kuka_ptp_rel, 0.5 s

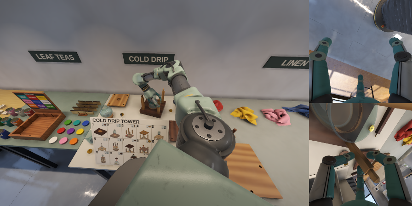R joints 87 60 -118 67 135 -118 -151, 366 -570 137, -55 -16 -82, -79 -23 58, 36, tips 0 -25 146, 23 12 147, -23 12 146. L joints 110 26 68 127 33 109 79, 96 539 373, 0 0 -100, 0 -100 0, 142, tips 0 82 147, 71 -41 147, -71 -41 147. Torso joints 417. Base. Head -57 43. Camera 70 -70 698, 40 -61 -69, -84 -55 0

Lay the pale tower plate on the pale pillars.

R: PTP_REL {A1 3.09, A2 -0.80, A3 -0.33, A4 -0.43, A5 3.15, A6 -4.37, A7 2.28}
R: GRIP(37.9)
R: SET_middle({middle_x -0.4, middle_y 1.2, middle_z 0.3})
